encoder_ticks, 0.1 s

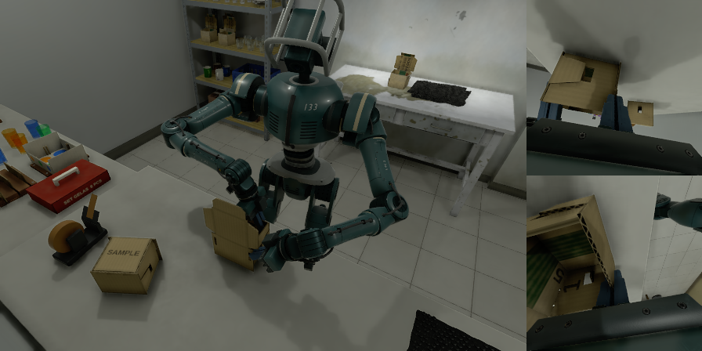R joints 82 23 -90 101 88 -68 -10, 423 31 72, 0 37 -93, -100 5 2, 3. L joints 59 31 -53 77 100 -75 -60, 539 65 87, -3 -74 -67, 100 -4 1, 3. Torso joints 492. Base. Camera 1003 312 782, -71 -34 -62, -43 90 0
2984,2314,1029,3196,3045,1277,1929,3,2715,2396,1443,2922,3181,1196,1367,3,492,0,0,2048

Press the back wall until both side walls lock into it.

2983,2313,1030,3185,3050,1276,1925,0,2701,2411,1444,2962,3185,1195,1385,0,492,0,0,2048
